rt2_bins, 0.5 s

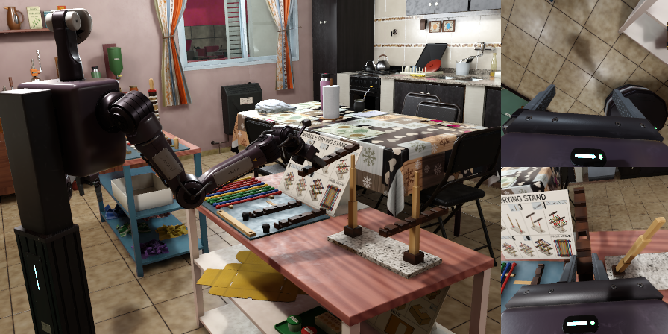R 633 -532 264, 75 -27 -60, -37 -93 -3, 27. L 386 462 65, 13 9 -99, 0 -100 -9, 110. Base. Camera -843 -1263 725, 79 55 -27, 56 -83 -5

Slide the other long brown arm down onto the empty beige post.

0 97 59 177 134 153 126 254 128 128 128 128 128 128 0 128 128 128
